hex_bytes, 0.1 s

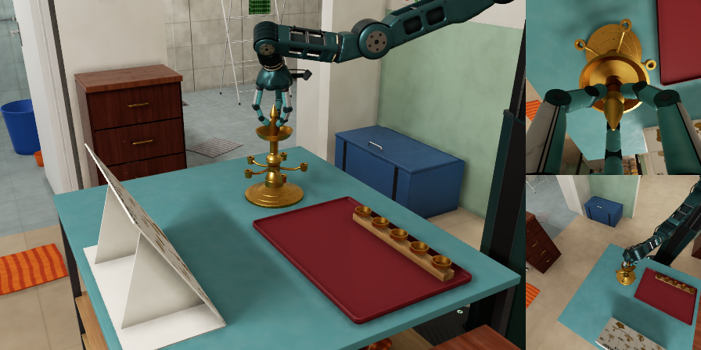R 27 449 1399, 0 100 0, -30 0 -96, 21, tips 0 -18 152, 16 9 152, -17 10 152. Base. Camera 677, 0 40 92, 100 1 0

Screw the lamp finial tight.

800800800800800800D3B8007E780381180A8057ED807803800800800
